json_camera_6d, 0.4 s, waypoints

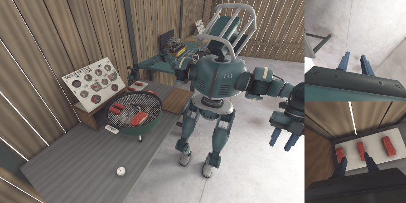R -231 -208 1444, -37 53 76, 54 -55 64, 52. L 482 164 513, -9 92 38, 84 28 -46, 34. Base. Camera 856, -7 -79 -61
{"right": {"position": [-0.231, -0.208, 1.444], "rotation": [-0.758, -0.646, 0.086, 0.539, -0.546, 0.642], "gripper": 0.052}, "left": {"position": [0.482, 0.164, 0.513], "rotation": [0.531, -0.276, 0.801, 0.842, 0.275, -0.463], "gripper": 0.034}, "base": [0.000, 0.000, 0.000]}

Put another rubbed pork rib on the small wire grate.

{"right": {"position": [-0.236, -0.171, 1.521], "rotation": [-0.765, -0.641, 0.064, 0.516, -0.551, 0.655], "gripper": 0.052}, "left": {"position": [0.482, 0.164, 0.513], "rotation": [0.531, -0.276, 0.801, 0.842, 0.274, -0.464], "gripper": 0.034}, "base": [0.000, 0.000, 0.000]}
